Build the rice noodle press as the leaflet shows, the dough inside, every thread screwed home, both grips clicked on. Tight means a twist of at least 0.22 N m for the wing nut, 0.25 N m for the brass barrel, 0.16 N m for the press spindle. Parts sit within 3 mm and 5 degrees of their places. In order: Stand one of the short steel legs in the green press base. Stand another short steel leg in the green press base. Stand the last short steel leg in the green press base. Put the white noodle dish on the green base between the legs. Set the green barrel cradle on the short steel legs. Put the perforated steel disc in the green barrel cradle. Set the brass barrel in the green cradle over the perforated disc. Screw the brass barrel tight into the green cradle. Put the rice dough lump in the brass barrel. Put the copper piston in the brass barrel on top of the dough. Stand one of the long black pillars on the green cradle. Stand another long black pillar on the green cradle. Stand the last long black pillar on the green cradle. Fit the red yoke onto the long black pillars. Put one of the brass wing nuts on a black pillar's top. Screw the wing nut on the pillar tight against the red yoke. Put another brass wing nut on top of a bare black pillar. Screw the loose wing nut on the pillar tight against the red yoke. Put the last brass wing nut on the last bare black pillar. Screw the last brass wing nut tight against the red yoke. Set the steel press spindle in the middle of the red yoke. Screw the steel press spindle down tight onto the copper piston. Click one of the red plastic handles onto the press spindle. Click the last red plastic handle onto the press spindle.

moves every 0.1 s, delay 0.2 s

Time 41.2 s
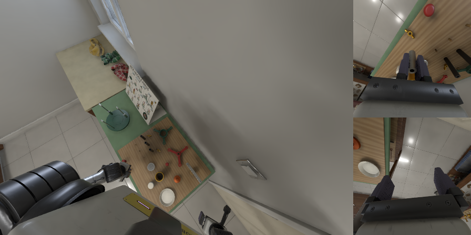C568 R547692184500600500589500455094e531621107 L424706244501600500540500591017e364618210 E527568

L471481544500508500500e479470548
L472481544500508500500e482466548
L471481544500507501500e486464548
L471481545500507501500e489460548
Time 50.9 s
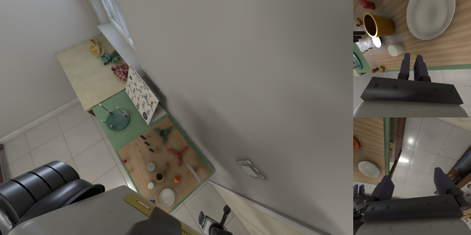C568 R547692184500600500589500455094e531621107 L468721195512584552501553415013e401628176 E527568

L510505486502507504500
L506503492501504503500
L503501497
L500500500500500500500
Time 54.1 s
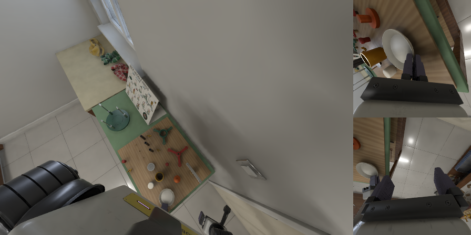C568 R547692184500600500589500455094e531621107 L485730191512582555483557419005e420637176 E527568

L474469538498490499500
L471476543499490499500
L470482544499490500500
L469485545498490501500
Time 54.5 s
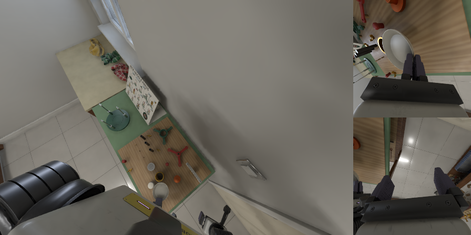C568 R547692184500600500589500455094e531621107 L476715203506584553492554416005e407629173 E527568

L469487545498490501500
L468488546499490500500
L469487546500491500500
L469487545500491500500e481503518
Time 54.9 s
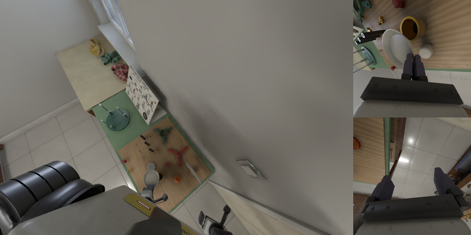C568 R547692184500600500589500455094e531621107 L462708222498586551505551414005e397626176 E527568

L469487545499490501500e482504520
L469487546499490501500
L469487545500490500500
L469488545500490500500
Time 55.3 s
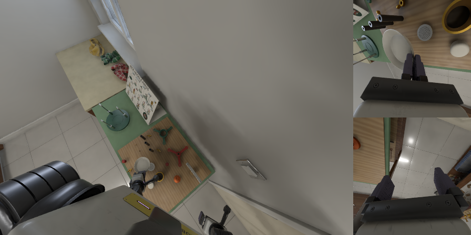C568 R547692184500600500589500455094e531621107 L449702242491587549517550415005e389627183 E527568

L469487545500490501500
L469487546500490501500
L469487546501490501500
L469487545501490501500
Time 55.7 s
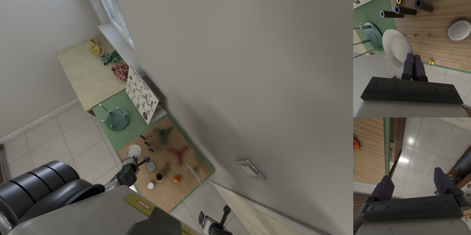C568 R547692184500600500589500455094e531621107 L435697261484587547529549418005e383629192 E527568

L469487545501490501500
L469486545501491501500
L469486546501491501500e489504532
L469487546501490502500e491505533
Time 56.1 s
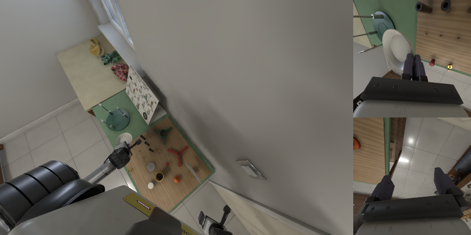C568 R547692184500600500589500455094e531621107 L422692281476586544540550424005e378631203 E527568

L469487545501490502500
L469488545502490501500
L468489545502491501500
L468490545502491502500
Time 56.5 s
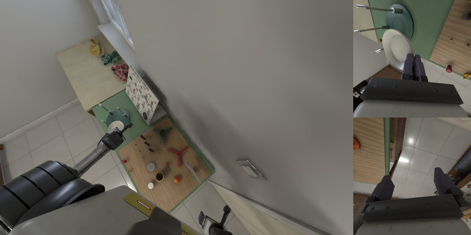C568 R547692184500600500589500455094e531621107 L408686300469585541550552431005e374633217 E527568

L469492546502490502500
L469497546503490501500
L470505543503491501500
L479524530502494502500
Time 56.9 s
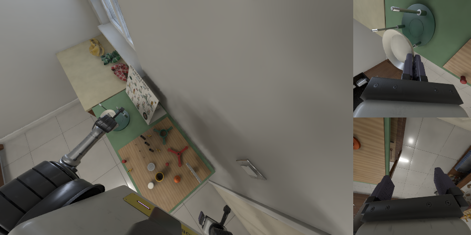C568 R547692184500600500589500455094e531621107 L395682320461584539558555440005e373635231 E527568

L490543515
L498554504
L501557499
L501555498
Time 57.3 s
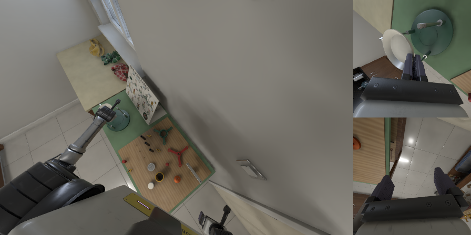C568 R547692184500600500589500455094e531621107 L385691334456582537563557447005e378638241 E527568

L502552498
L502544498
L502535498
L501524498
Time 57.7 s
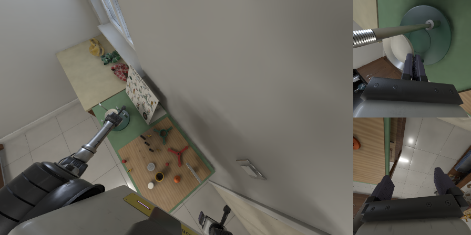C568 R547692184500600500589500455094e531621107 L385714334456582537563557447005e386645244 E527568

L501515499
L501507500
hold
hold
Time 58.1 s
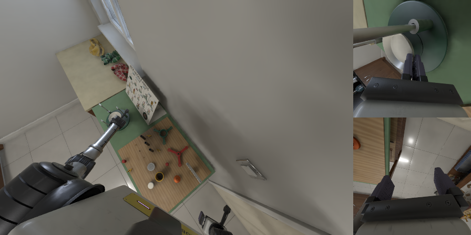C568 R547692184500600500589500455094e531621107 L385726334456582537562558447005e392648247 E527568

hold
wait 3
L499507500
L499514500
L500514500
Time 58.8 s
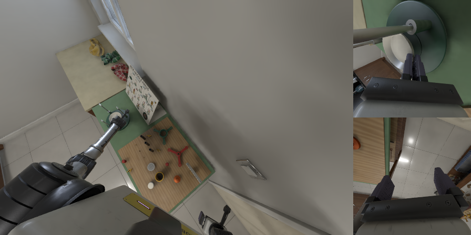C568 R547692184500600500589500455094e531621107 L385726334456582537562557447005e392648247 E527568

L500511500
L499508500
L500506500
L500504500
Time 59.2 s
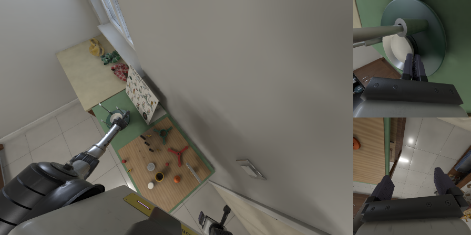C568 R547692184500600500589500455094e531621107 L385732334456582537562557447005e395649249 E527568

hold
hold
hold
L500500500499500499511
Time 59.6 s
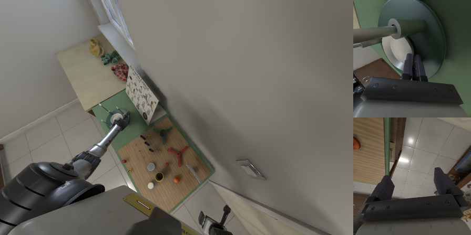C568 R547692184500600500589500455094e531621107 L385733334456582537562558447005e396649250 E527568

hold
hold
hold
hold
L500500500
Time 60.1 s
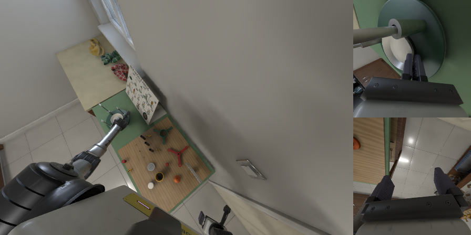C568 R547692184500600500589500455094e531621107 L385733334456582537562557447008e396649250 E527568

hold
hold
L504492496501499500500
L508482493
L508471493
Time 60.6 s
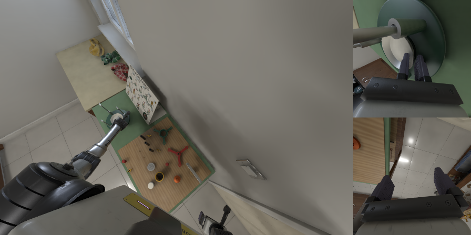C568 R547692184500600500589500455094e531621107 L385733334457582537563557447016e396649250 E527568

L505461496
L502451498497500498500
L501447499494500494500
L501446499488500486500
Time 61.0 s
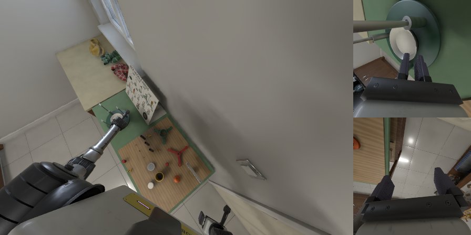C568 R547692184500600500589500455094e531621107 L388722331456582537563557448016e390647243 E527568

L503447498482500479500
L506446497478500475500
L512449495478500474540
L529469491484502481540
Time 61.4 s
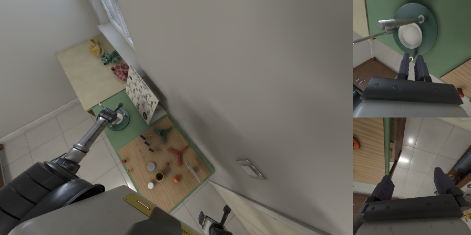C568 R547692184500600500589500455094e531621107 L389699330473594523572535440016e378639243 E527568

L544493487492503491540
L553511484497503497540
L552517484499503499540
L550519485500504500540
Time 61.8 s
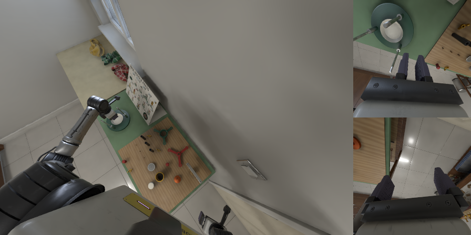C568 R547692184500600500589500455094e531621107 L400686326499600501575502434024e375636248 E527568

L550520486500504500540
L551521486500503499537
L551520485500503499500e529519497
L549520485500504500500e531518497
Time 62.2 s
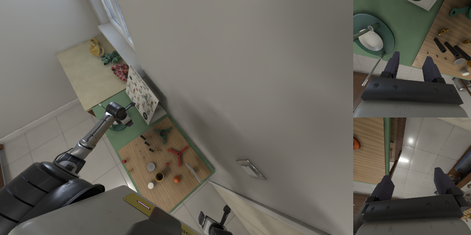C568 R547692184500600500589500455094e531621107 L422694320499600500572501430056e384643248 E527568

L550521485500504500500
L550521486500503500500
L548522486500503500500
L544525487500504500500
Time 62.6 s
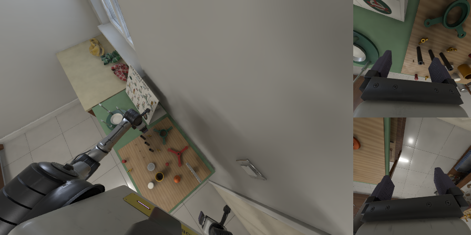C568 R547692184500600500589500455094e531621107 L444703314499600500568501426088e397650247 E527568

L539528488500504499500
L531527490500503499500
L523523493500502500500
L515516495
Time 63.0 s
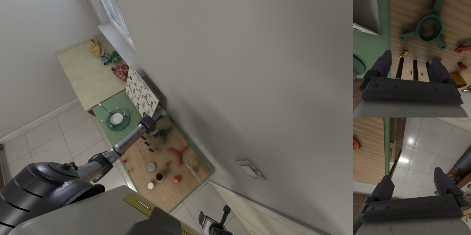C568 R547692184500600500589500455094e531621107 L463714308499600500564500423088e410656247 E527568

L510510497
hold
L501501500
hold
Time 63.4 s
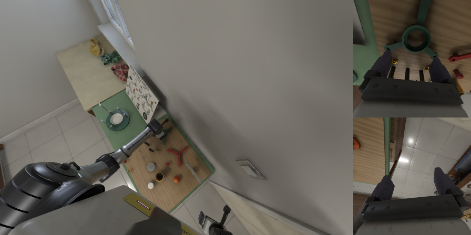C568 R547692184500600500589500455094e531621107 L471721306499600500562500422088e417657247 E527568

hold
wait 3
L506506504500501500500
L512513509
L516517511500501499500
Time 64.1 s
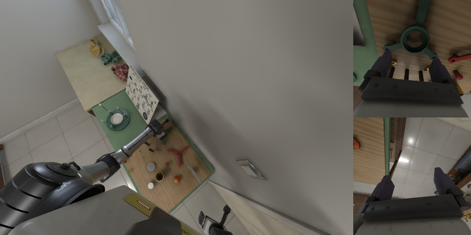C568 R547692184500600500589500455094e531621107 L471722306500600500562500422088e417657247 E527568

L513519509
L507516504
L502511501
L500506500
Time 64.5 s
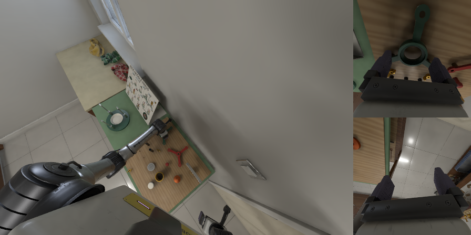C568 R547692184500600500589500455094e531621107 L476729310500600500561500421088e424658252 E527568

hold
hold
L500500500500500500470
hold
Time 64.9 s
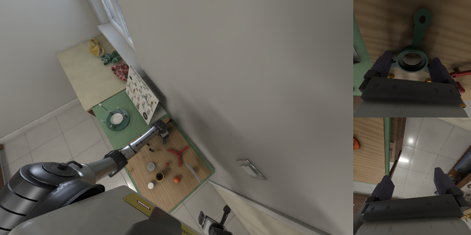C568 R547692184500600500589500455094e531621107 L477732310500600500561500421088e426658252 E527568

hold
hold
hold
hold
hold
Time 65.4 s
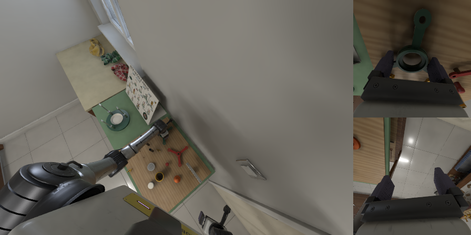C568 R547692184500600500589500455094e531621107 L477732310500600500561500421075e426658252 E527568

hold
hold
hold
L500489500
L499476500
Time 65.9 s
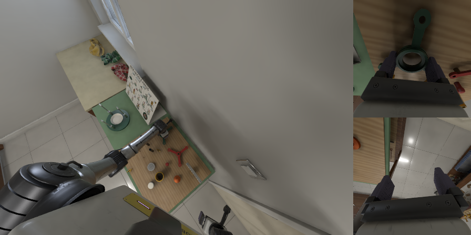C568 R547692184500600500589500455094e531621107 L477732310500600500561500421068e426658252 E527568

L497461502500501500500
L493451503500503500500
L488447505500504500500
L482448506500504500500
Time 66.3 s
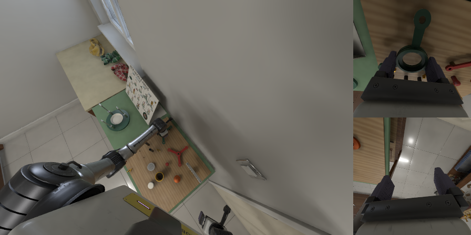C568 R547692183500600500589500455094e531621107 L476722310500600500561500421068e422658252 E527568

L473454509500504500500
L464461513500504500500e472491506
L456470515500504501500
L452477516500504501500
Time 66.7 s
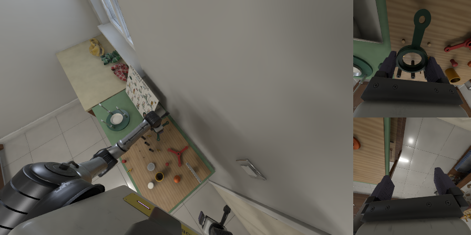C568 R547692183500600500589500455094e531621107 L469701312501600500556500417068e412655253 E527568

L449483516500504500500
L448485517500504500500
L448486517500504500500
L449486517500504500500
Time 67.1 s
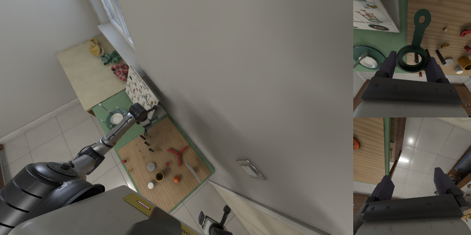C568 R547692184500600500589500455094e531621107 L449690319500600500551500414068e397649255 E527568

L448487516500504501500e471480501
L448488517500504501500
L448490517500504500500
L447493517500504500500
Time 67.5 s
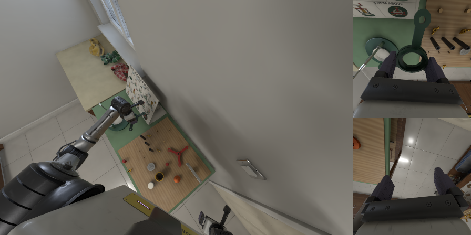C568 R547692184500600500589500455094e531621107 L426685325500600500546500411068e383640256 E527568

L447495516500504500500
L448496517500504501500
L449497516500503501500e488485504
L452497515501503500500
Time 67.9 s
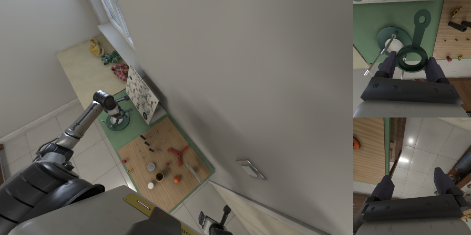C568 R547692183500600500589500455094e531621107 L404682332500600500540500408068e372631257 E527568

L460498512501503500500
L468498510500502501500
L478498508
L487498505500501500500
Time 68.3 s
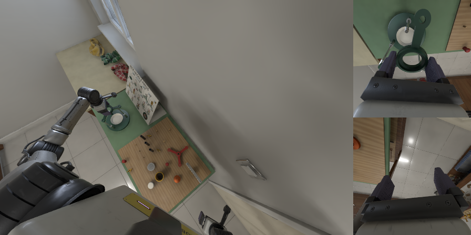C568 R547692183500600500589500455094e531621107 L384682339500600500535500406068e368625259 E527568

L494499502
hold
hold
L500498500
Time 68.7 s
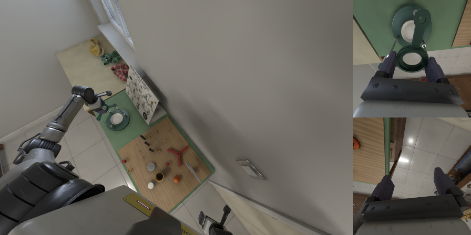C568 R547692184500600500589500455094e531621107 L377681341500600500534500406068e367623261 E527568

hold
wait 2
L500507501500501500500
L500514501
L500515500
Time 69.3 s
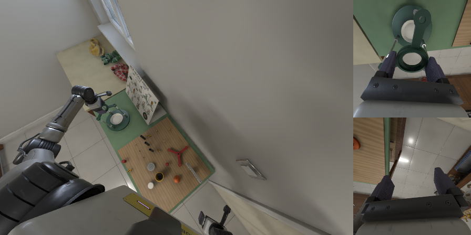C568 R547692184500600500589500455094e531621107 L377681341500600500534500406068e367622261 E527568

L500512500
L500512501
L500517500
L500524500
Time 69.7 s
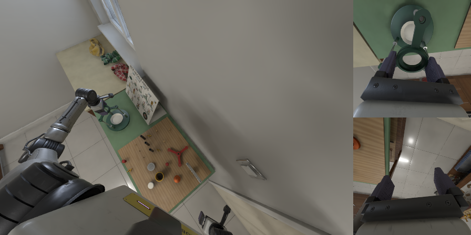C568 R547692184500600500589500455094e531621107 L377688341500600500533500406068e368625261 E527568

L500530500
L500532500
L500532500
L500532500
